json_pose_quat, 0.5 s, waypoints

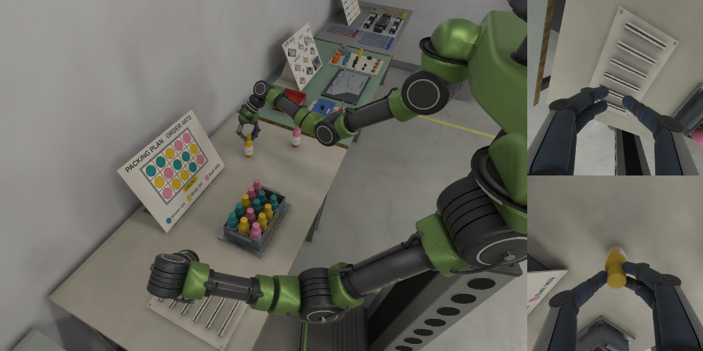R 637 -517 118, 0 0 -100, -83 -56 0, 17, tips 0 -17 146, 12 18 147, -12 16 147. L 639 242 170, 0 0 -100, 6 -100 0, 19, tips 0 19 145, 12 -17 147, -12 -18 147. Base. Camera 411 588 1018, 9 -69 -71, -98 -17 4
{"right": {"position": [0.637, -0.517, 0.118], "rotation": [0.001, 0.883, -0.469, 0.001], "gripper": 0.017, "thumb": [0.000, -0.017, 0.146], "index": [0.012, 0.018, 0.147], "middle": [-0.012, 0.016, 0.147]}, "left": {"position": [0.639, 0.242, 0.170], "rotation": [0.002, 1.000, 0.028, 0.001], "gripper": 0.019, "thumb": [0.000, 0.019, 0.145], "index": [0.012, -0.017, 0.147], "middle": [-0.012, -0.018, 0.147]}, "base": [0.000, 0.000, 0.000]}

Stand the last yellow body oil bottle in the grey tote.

{"right": {"position": [0.621, -0.488, 0.161], "gripper": 0.000, "thumb": [0.000, -0.002, 0.139], "index": [0.012, 0.005, 0.142], "middle": [-0.012, 0.005, 0.142]}, "left": {"middle": [-0.012, -0.017, 0.147]}}
